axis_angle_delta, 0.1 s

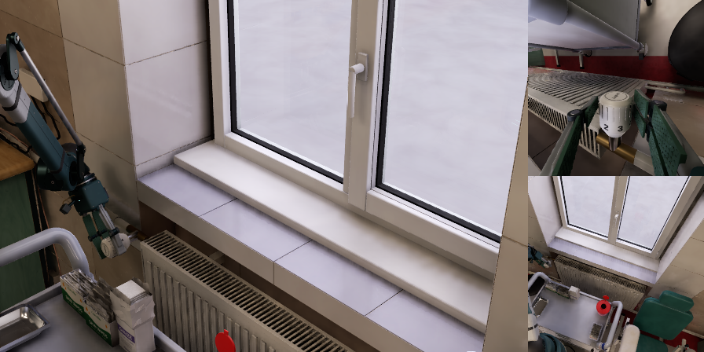R 774 490 807, 7 -49 -87, 0 87 -49, 77. Camera -235 -1253 2148, 60 64 -49, 72 -69 -1

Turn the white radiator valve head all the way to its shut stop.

rotation: -1.00 -0.01 0.00 7.6
